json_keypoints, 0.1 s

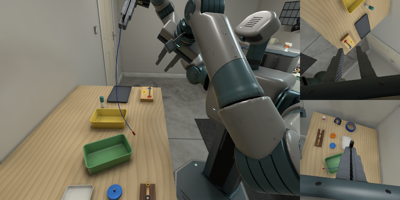R 520 -270 1363, 58 42 -70, 75 -61 26, 2. L 405 -175 1229, -18 -70 -70, 52 -67 53, 30. Camera 793 267 1403, -52 -70 -49, -81 58 3
{"right": {"points": [450.5, -319.8, 1447.4, 511.7, -263.0, 1360.5, 528.4, -276.6, 1366.2]}, "left": {"points": [426.3, -91.9, 1312.1, 417.9, -192.2, 1242.1, 391.9, -158.5, 1215.1]}}

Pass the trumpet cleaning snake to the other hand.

{"right": {"points": [506.5, -309.4, 1447.7, 568.4, -250.8, 1362.6, 583.7, -262.7, 1367.9]}, "left": {"points": [418.9, -60.7, 1290.4, 415.9, -161.2, 1220.1, 392.6, -127.4, 1190.8]}}
